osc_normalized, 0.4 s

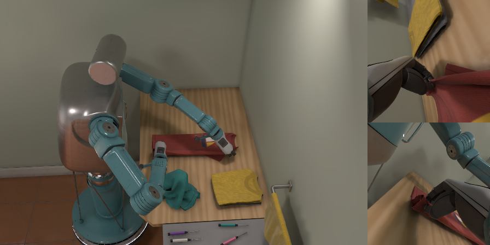R 310 -58 803, 4 50 -86, 23 84 50, 3, tips 16 42 121, 21 59 124, 4 60 124. L 652 -99 805, 38 39 -84, -50 85 17, 0, tips 16 -41 123, 21 -56 125, 4 -54 124. Base. Camera 239 -1271 2220, 11 70 -71, 99 -14 2

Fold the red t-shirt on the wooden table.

[-0.001, -0.033, -0.026, 0.000, 0.000, 0.000, 1.00, 0.000, 0.000, 0.000, 0.000, 0.000, 0.000, 0.000, 0.000, 0.000, -0.006, -0.056, -0.029, -0.043, 0.005, 0.001, 1.00, 0.000, 0.000, 0.000, 0.000, 0.000, 0.000, 0.000, 0.000, 0.000, 0.000, 0.000, 0.000]
